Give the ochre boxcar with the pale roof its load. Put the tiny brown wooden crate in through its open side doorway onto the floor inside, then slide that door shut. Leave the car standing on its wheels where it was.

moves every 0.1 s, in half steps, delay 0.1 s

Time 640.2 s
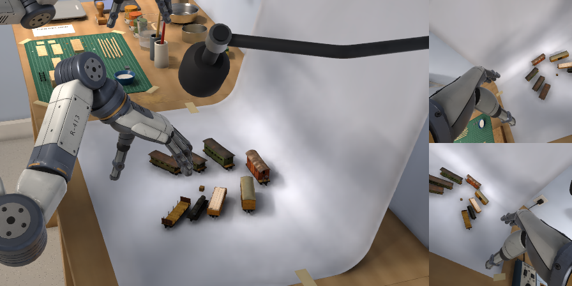C529 R474660509500600500595500533096t515488623i521606624m504606625r487607622l472604602e436645443 L463628601499600500405499469096t515512623i521394624m504394625r487393622l472396602e403628623

hold
Rm500498500
Ri498500500m500481499r500489501l500498501
Ri496500500m500456485r500458494l502476507
Ri495500500m502444462r502436467l506446496
Rm502457456r503447447l507438468
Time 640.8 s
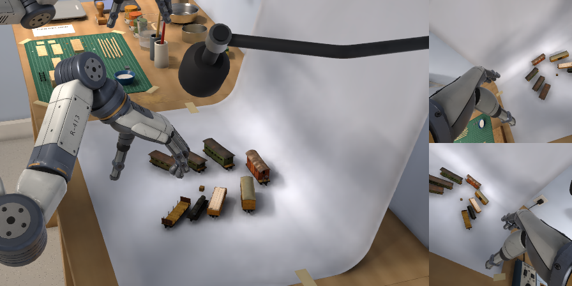C529 R474660509500600500595500533087t515488623i518605624m504574618r487579621l473591608e436645443 L463628601499600500405499469096t515512623i521394624m504394625r487393622l472396602e403628623

Ri498500500m502481467r502476454l504461454
Rr501496475l502487462
Rm500499493l500501484
Rt500501500i499499500m500500496r500500496l501500495
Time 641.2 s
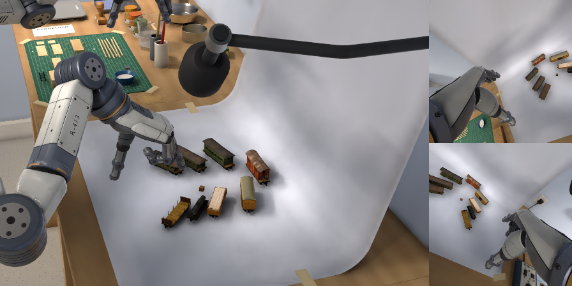C529 R474660509500600500595500533072t515488623i516605624m506544578r490540569l478539563e436645443 L463628601499600500405499469096t515512623i521394624m504394625r487393622l472396602e403628623

R500504514498496498500t500511501i499489501l501500497
R499512534495488495500t500512501
R502520553491482493500t500514499i500485496l500500499
R510524568489478492500t500512494i500487489
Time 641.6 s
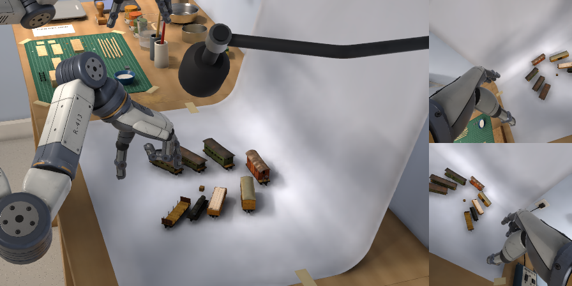C529 R474662514502600498592499538056t515498624i515595625m506544575r490540566l479539560e437646446 L463628601499600500405499469096t515512623i521394624m504394625r487393622l472396602e403628623

R515526573487476490500t500513486i501486483
R519528574488474488500t500511484i501489486
R522528570490474488500t501510488i502490493
R524530570489474490500t501512494i501490498
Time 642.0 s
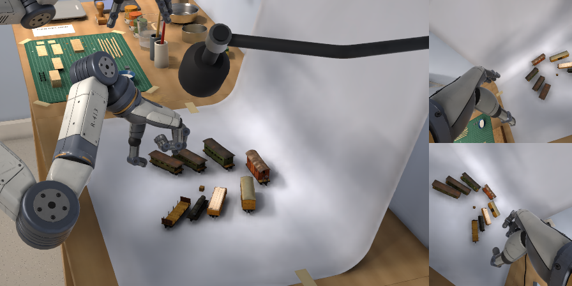C529 R478668529511599489584497555031t516514610i516577608m506544575r490540566l479539560e443649458 L463628601499600500405499469096t515512623i521394624m504394625r487393622l472396602e403628623

R524532568487476490500t501510498i501489500
R524534568488476488500t501511499i500495500
R524538566490474488500i501495500
R527540563489474490500t500500499i501495498m500500498r500500499l500500499
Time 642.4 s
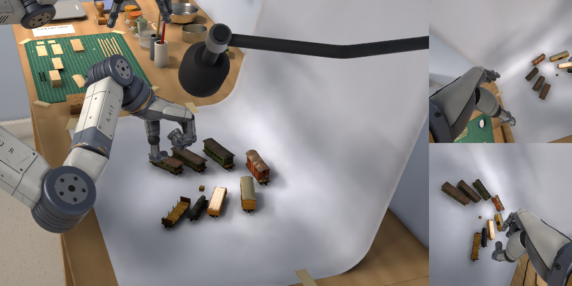C529 R484675544521596483572497569014t517527606i517567608m506544575r490540566l479539560e447651470 L463628601499600500405499469096t515512623i521394624m504394625r487393622l472396602e403628623

R525544560489474490500t500497500i500498500m500500499r500500501l501500500
R525548559490474488500t501500500
R523556550490476488500m500500501r500500501
R518564543491478491500t500503499i500496499
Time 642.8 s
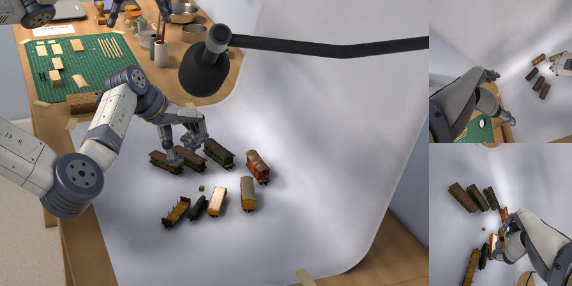C529 R490685557531593479557499582012t517527606i518565608m506544573r490540566l479539560e448651480 L463628601499600500405499469096t515512623i521394624m504394625r487393622l472396602e403628623

R514558530495484493500t500510496i502489495m500500498r500500497l500500498
R508550515498492498500t500501500i500501500m500500501r500500499l499500500
R504532503i499504501m500500501l499500500
R500514500r500500501l500500501
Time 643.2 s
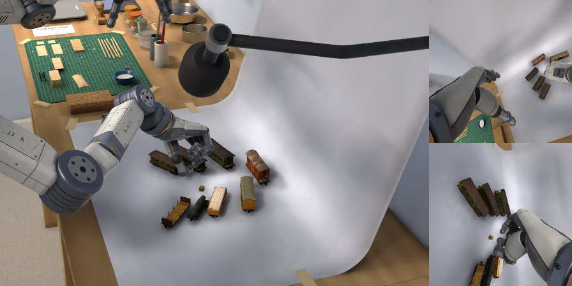C529 R492696562537591479549500587004t518533605i518560606m506544573r490540565l478539559e446653486 L463628601499600500405499469096t515512623i521394624m504394625r487393622l472396602e403628623

Rr500500501
hold
hold
R500502500500502500500
R498506500500506500500
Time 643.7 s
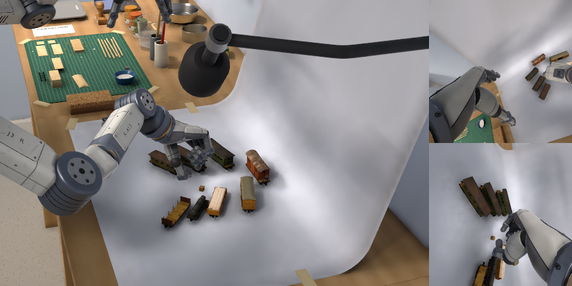C529 R492697563537591479549500587009t518530606i518565607m506544574r490540566l478539560e446654486 L463628601499600500405499469096t515512623i521394624m504394625r487393622l472396602e403628623

R498510498498506500500
R498510498
R498510498
R498510500
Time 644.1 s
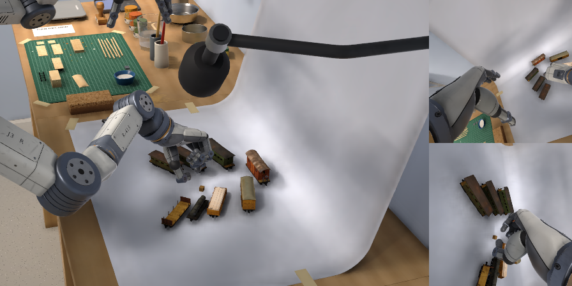C529 R492698562536591478552501586009t518530606i518565607m506544574r490540566l478539560e445654487 L463628601499600500405499469096t515512623i521394624m504394625r487393622l472396602e403628623

R498510498
R498508500
R498508498
R498510500
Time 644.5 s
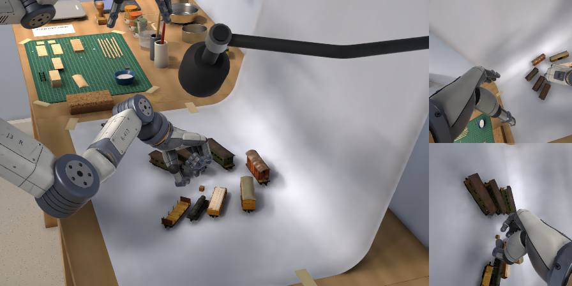C529 R491701562536591478552501586009t518530606i518565607m506544574r490540566l478539560e444655487 L463628601499600500405499469096t515512623i521394624m504394625r487393622l472396602e403628623

R498510498
R498510500
R500508498
R502506500
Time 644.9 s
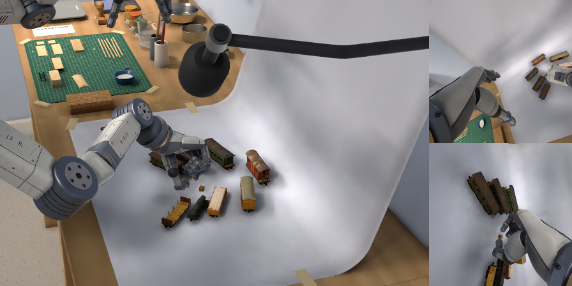C529 R491703562536591478552501586009t518530606i518565607m506544574r490540566l478539560e444656486 L463628601499600500405499469096t515512623i521394624m504394625r487393622l472396602e403628623

R504504499
R506504501
R506504499
R506504501
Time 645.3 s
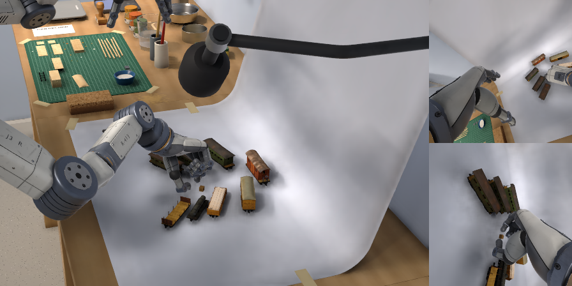C529 R492704562536591478552501586009t518530606i518565607m506544574r490540566l478539560e444656487 L463628601499600500405499469096t515512623i521394624m504394625r487393622l472396602e403628623

R506504499
R506504501
R504504501
R504504501
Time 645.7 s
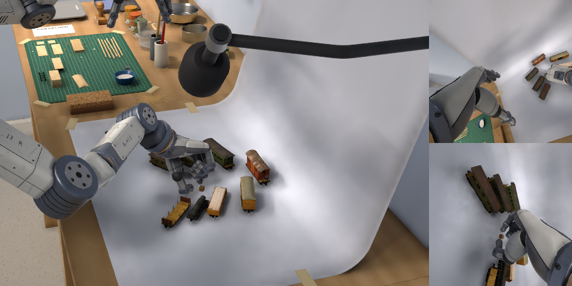C529 R493705562536591478552501586009t518530606i518565607m506544574r490540566l478539560e444656487 L463628601499600500405499469096t515512623i521394624m504394625r487393622l472396602e403628623

R506506499
R506506501
R506504501
R504504501
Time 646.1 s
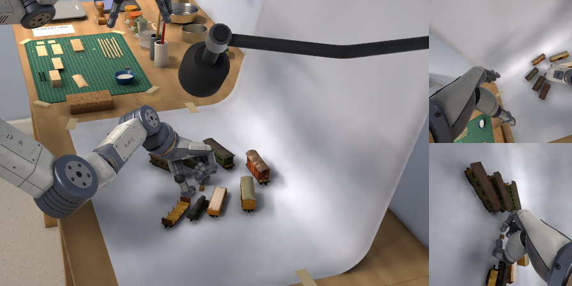C529 R495706562536591478552501586009t518530606i518565607m506544574r490540566l478539560e444656488 L463628601499600500405499469096t515512623i521394624m504394625r487393622l472396602e403628623

R504504499
R506506499i500500501
R500500500
hold
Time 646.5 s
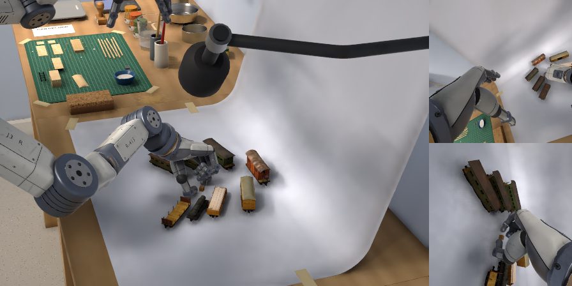C529 R495706562536591478552500586009t518530606i518564607m506544574r490540566l478539560e444656488 L463628601499600500405499469096t515512623i521394624m504394625r487393622l472396602e403628623

Ri500501501
hold
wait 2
R498502498500490500500
R498500498502480500500t500505501i500495501
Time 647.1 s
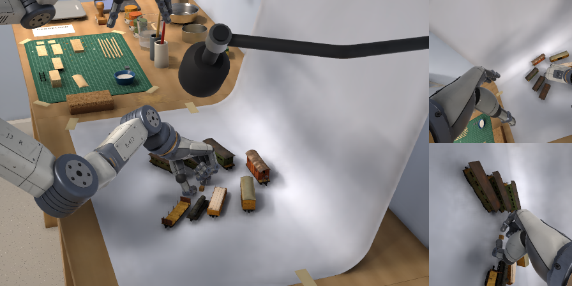C529 R495706562536591478551500586009t518530606i518564608m506544574r490540566l478539560e444656488 L463628601499600500405499469096t515512623i521394624m504394625r487393622l472396602e403628623

R500500498502484500500
R502500498500494500500t500504500i501495500
Rt500502500i501494500
R500502498i501494500
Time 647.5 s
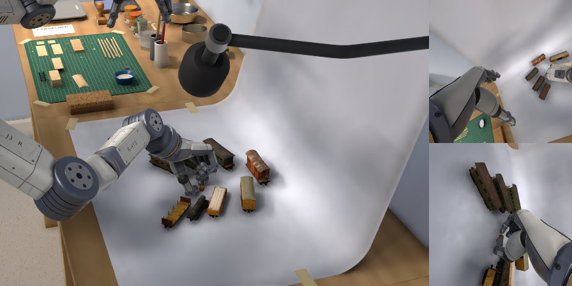C529 R495706562538591482543500590003t518534607i518560608m506544574r490540566l478539560e444655485 L463628601499600500405499469096t515512623i521394624m504394625r487393622l472396602e403628623

Rt500501500
Rt500502500i501495500
Rt500503500i501495500
Rt500499499i500499499
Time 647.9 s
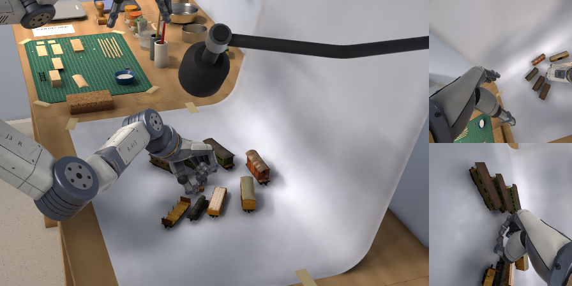C529 R495705562538591482543500590000t518535607i519555609m506544574r490540566l478539560e444655485 L463628601499600500405499469096t515512623i521394624m504394625r487393622l472396602e403628623

Rt500501498i500498498m500500498r500501498l500500498
Rm500500497r500500497l501500497
Rt500504499i500497499
Rm500500497r500500497l501501498
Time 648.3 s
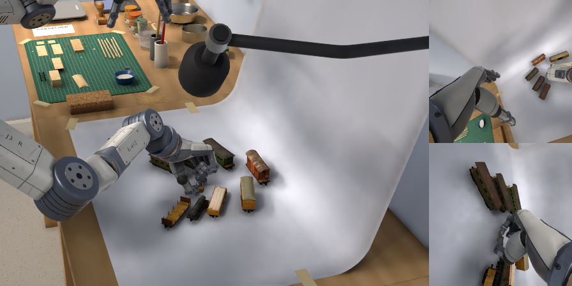C529 R495706562538591482543500590000t518534606i519554608m506544572r490540564l479539558e444655485 L463628601499600500405499469096t515512623i521394624m504394625r487393622l472396602e403628623

Rm500500497l500501498
Rm500500497r500501498
hold
hold
R502494500
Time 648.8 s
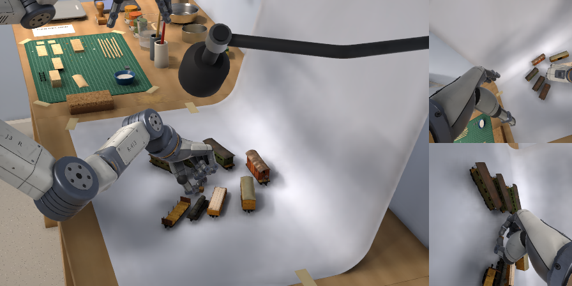C529 R495706562538591482543500590000t517535607i519554608m506544569r490541561l479540555e444655485 L463628601499600500405499469096t515512623i521394624m504394625r487393622l472396602e403628623

R502486500
R502472500500498498500
R504460499499494494500
R507454495496488485500
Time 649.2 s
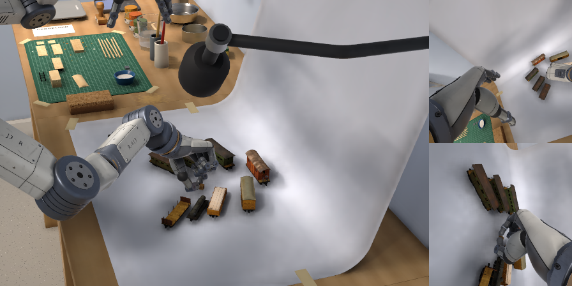C529 R495703561539591482543500590000t517535607i519554608m506544568r490541561l479540555e445654484 L463628601499600500405499469096t515512623i521394624m504394625r487393622l472396602e403628623

R512456490495482479500
R521462483493478477500
R529468480493478477500
R534480479493480477500
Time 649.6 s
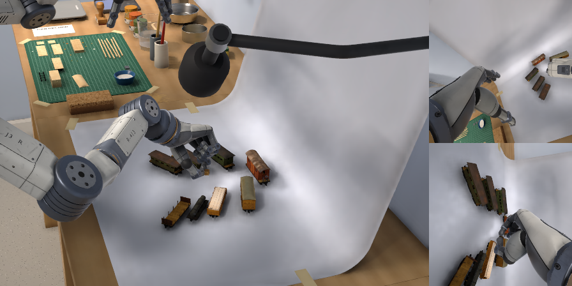C529 R498693559553583485531498595000t517535607i519554609m506544568r490541561l479540555e447651479 L463628601499600500405499469096t515512623i521394624m504394625r487393622l472396602e403628623

R538490475491480476500
R540502474491478476500
R540514476493478477500
R531520482497484481500
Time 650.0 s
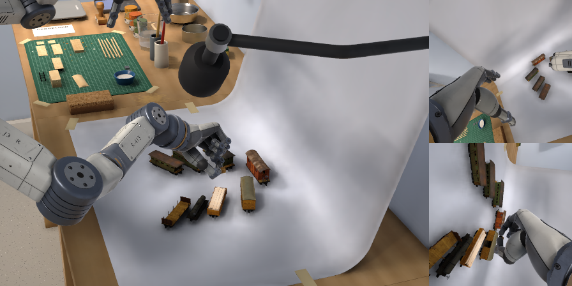C529 R507690554569572490515499599000t517535607i519554609m506544568r490541561l479540555e448649473 L463628601499600500405499469096t515512623i521394624m504394625r487393622l472396602e403628623

R517518493498488488500
R507510497
hold
R500500500
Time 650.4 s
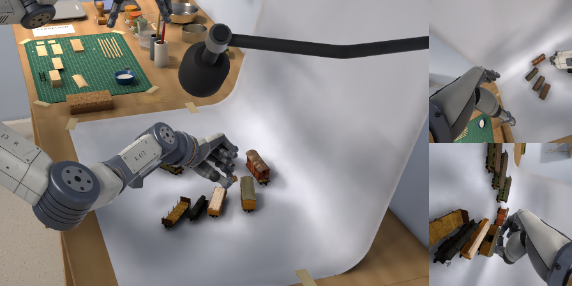C529 R512693552576564496506500600000t517535607i519554609m506544568r490541561l479540555e448649470 L463628601499600500405499469096t515512623i521394624m504394625r487393622l472396602e403628623

hold
R500502500
R500512498500498498500
R503524496
R505530497
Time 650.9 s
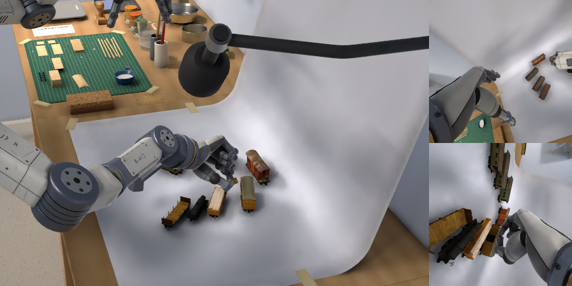C529 R512695552577564496505500600000t517535607i519554609m506544568r490541561l479540555e447649470 L463628601499600500405499469096t515512623i521394624m504394625r487393622l472396602e403628623

R506528499
R508522499
R506516501
R506514501
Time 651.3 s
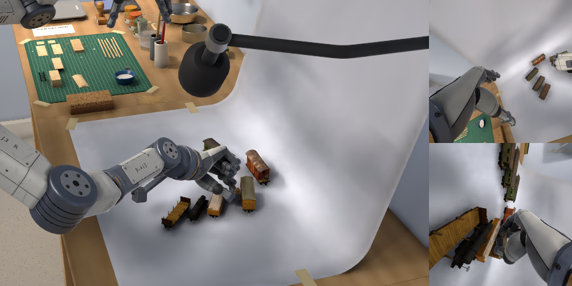C529 R513700552577564496505500600000t517535607i519554609m506544568r490541561l479540555e446651472 L463628601499600500405499469096t515512623i521394624m504394625r487393622l472396602e403628623

R508508499
R510504500
R510500500
R508500501
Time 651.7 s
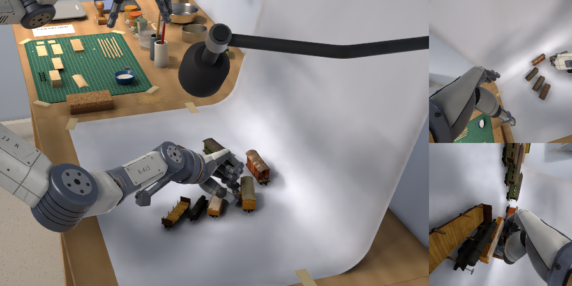C529 R515702552577564496505500600000t517535607i519554609m506544568r490541561l479540555e446652473 L463628601499600500405499469096t515512623i521394624m504394625r487393622l472396602e403628623

R506500501
R504500501
Rt501502498i501498499
Rt500501500i500499500
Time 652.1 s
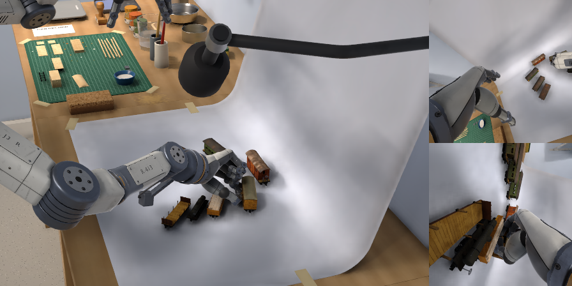C529 R516702552577564496505500600000t517535607i519554609m506544568r490541561l479540555e447651474 L463628601499600500405499469096t515512623i521394624m504394625r487393622l472396602e403628623

Rt500499500i500501500
Rt499496501i499503500
Rt500496500i500504500
Rt500497500i499505500m500500501r500500501
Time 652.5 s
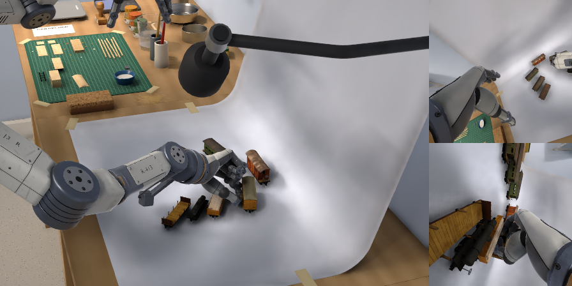C529 R516702552577564496505500600002t517533607i519556609m506544568r490541561l479540555e447651474 L463628601499600500405499469096t515512623i521394624m504394625r487393622l472396602e403628623

Rt500500499l500500501
Rt500502500m500500502r500500502l500500502
Ri500501499m500499503r500500502
Rt500502500r500500502l500500502
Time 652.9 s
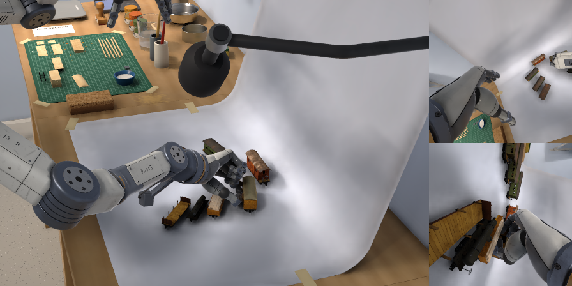C529 R516702552577564496505500600004t517532607i518560609m506544570r490541562l478540556e447651474 L463628601499600500405499469096t515512623i521394624m504394625r487393622l472396602e403628623

Rm500500502r500500502
Rm500501502r500500502
R496498499l500500501
R490494498498500502500m500500502
R488490498i500499500
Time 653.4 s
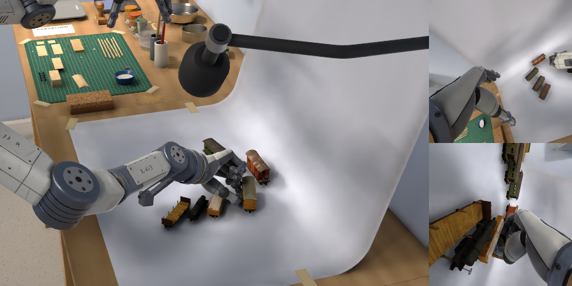C529 R516702552577564496505500600003t517534607i518561608m506543573r490541565l478540558e447651474 L463628601499600500405499469096t515512623i521394624m504394625r487393622l472396602e403628623

R488484500500500500500m500500501l501499501
R488480498
R488474498
R490470498r500500501
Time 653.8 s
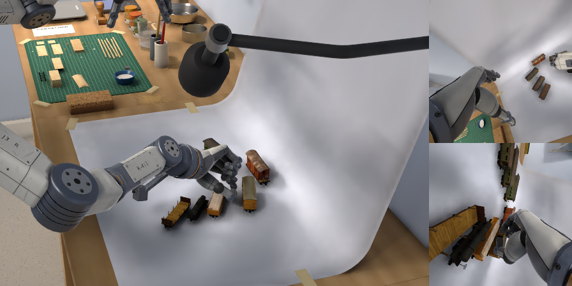C529 R513699551577564496505501600003t517534607i518560608m506543574r490541565l479539559e447650471 L463628601499600500405499469096t515512623i521394624m504394625r487393622l472396602e403628623

R492472497
R496482497
hold
hold
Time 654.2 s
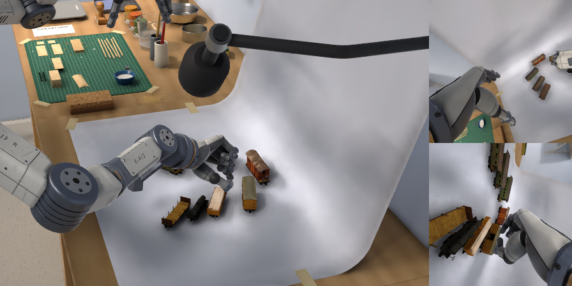C529 R512693551577564496505501600002t517534607i518560608m506543574r490541566l479539560e448649469 L463628601499600500405499469096t515512623i521394624m504394625r487393622l472396602e403628623

R500500500
hold
Rt501497504i499505506
Rt500485514i497518516
Rt501471518i496535517
Rt499460512i498536509
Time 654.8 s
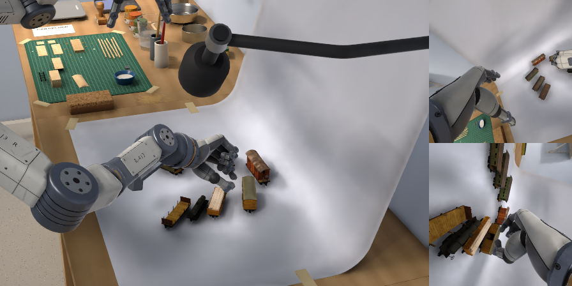C529 R512693551577564496505501600016t518526616i516571620m506543574r490541566l479539560e448649469 L463628601499600500405499469096t515512623i521394624m504394625r487393622l472396602e403628623

Rt498470504i500527500
Rt497482499
Rt498493498
hold
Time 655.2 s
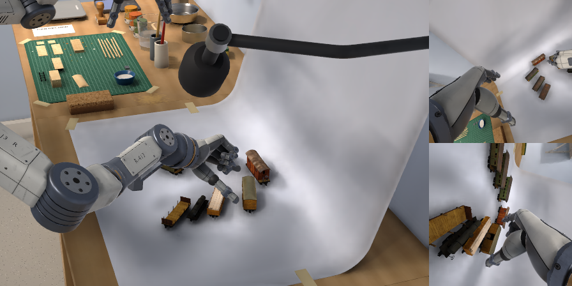C529 R512693551577564496505501600069t515490624i515605624m506543574r490541566l479539560e448649469 L463628601499600500405499469096t515512623i521394624m504394625r487393622l472396602e403628623

R500500500502500500500t500507501i500495502
R502496500507504505500t500515502i500489502
R502490500514508512500t500514501i500489501
R504486503522512517500i500489500
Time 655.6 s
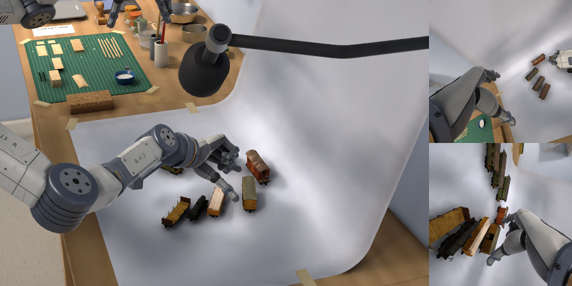C529 R512693551575567497507497600058t515497624i515597626m506543574r490541566l479539560e447649469 L463628601499600500405499469096t515512623i521394624m504394625r487393622l472396602e403628623

R506486503525514520500t500504500i500497500
R505488505525516522500t500503499e504494501
R507486505525516522500t500511498i500491501m500500499r500500499l500500499e504494501
R509486507527516522500t500499499i500498500m500501500r500499500l500500501
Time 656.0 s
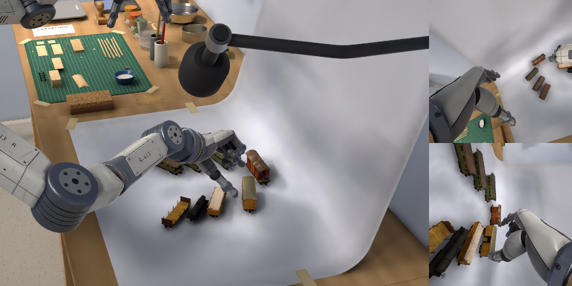C529 R512690552563577502520481596047t515505625i515592626m506543574r490541566l479539560e448648468 L463628601499600500405499469096t515512623i521394624m504394625r487393622l472396602e403628623

R509490507527516522500t501509500i501489500m500500499r500500499l500500499
R509490507527516522500t500493500i500503499m500500501r499500500l500500501
R509492507527514522500
R509494507527514522500
